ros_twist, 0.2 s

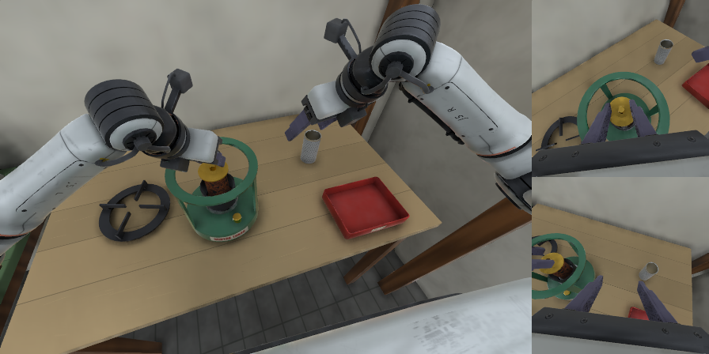R 520 -200 274, 53 14 -83, 26 -97 0, 80. L 517 32 228, 52 -23 -83, -42 -91 -1, 42. Base. Head -13 50. Camera 145 -17 584, 63 -14 -77, -22 -98 0

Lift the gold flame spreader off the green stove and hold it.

right_twist: {linear: {x: 0.000, y: 0.000, z: 0.000}, angular: {x: 0.00, y: 0.00, z: 0.00}}
right_gripper: {position: 0.080}
left_twist: {linear: {x: 0.009, y: -0.001, z: -0.044}, angular: {x: 0.00, y: 0.00, z: 0.00}}
left_gripper: {position: 0.042}
cmd_vel: {linear: {x: 0.000, y: 0.000}, angular: {z: 0.00}}
head: {pan: 0.00, tilt: 0.00}
